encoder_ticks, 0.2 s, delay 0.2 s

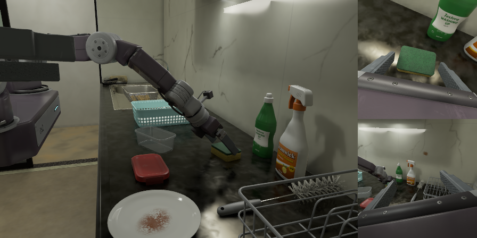R joints 103 23 129 63 100 8, 248 -401 354, 96 27 -7, 28 -92 29, 110. L joints -27 76 51 121 -30 86, 686 -3 45, 67 15 -73, 21 -98 0, 110. Torso joints 721. Camera 302 -736 377, 28 92 -29, 96 -28 2
3216,2306,3515,2761,3181,2142,110,1745,2915,2632,3426,1707,3023,110,721

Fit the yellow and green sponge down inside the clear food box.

3216,2307,3514,2761,3181,2142,110,1757,3011,2482,3499,1687,2930,110,721
